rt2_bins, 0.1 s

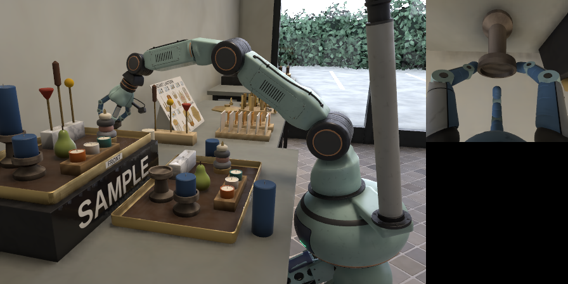R 675 -356 126, 54 -18 -83, 66 70 28, 62, tips 0 -43 147, 37 22 147, -27 15 145. Base. Camera 391 941 428, -8 -95 -29, -100 8 1

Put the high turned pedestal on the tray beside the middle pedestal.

0 121 136 135 128 128 132 165 128 128 128 128 128 128 127 129 129 128 128 128
